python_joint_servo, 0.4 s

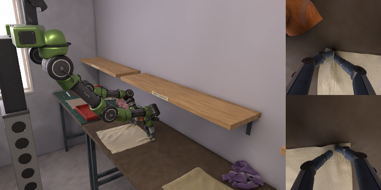R joints -2 33 51 40 -79 87, 674 -138 798, 7 -1 -100, -5 -100 1, 16, tips 0 -10 146, 12 12 146, -12 36 147. L joints -6 40 39 41 -76 82, 689 92 798, 7 0 -100, -5 -100 0, 13, tips 0 10 146, 12 -10 147, -12 -32 147. Torso joints 648. Base. Camera -158 -1298 1607, 52 78 -33, 83 -56 0
right.servo_j([-0.027, 0.581, 0.882, 0.696, -1.384, 1.518])
right.gripper.move(0.016)
right.move_thumb(0.000, -0.010, 0.146)
right.move_index(0.012, 0.012, 0.146)
right.move_middle(-0.012, 0.036, 0.147)
left.servo_j([-0.098, 0.694, 0.680, 0.714, -1.334, 1.427])
left.gripper.move(0.013)
left.move_thumb(0.000, 0.010, 0.146)
left.move_index(0.012, -0.010, 0.147)
left.move_middle(-0.012, -0.032, 0.147)
torso.move(0.648)
base.move(0.000, 0.000, 0.000)

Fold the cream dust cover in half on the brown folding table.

right.servo_j([-0.025, 0.581, 0.872, 0.702, -1.378, 1.511])
right.gripper.move(0.008)
right.move_thumb(0.000, -0.006, 0.145)
right.move_index(0.012, 0.005, 0.147)
right.move_middle(-0.012, 0.035, 0.147)
left.servo_j([-0.097, 0.697, 0.664, 0.720, -1.328, 1.418])
left.gripper.move(0.007)
left.move_thumb(0.000, 0.008, 0.145)
left.move_index(0.012, -0.001, 0.146)
left.move_middle(-0.012, -0.031, 0.147)
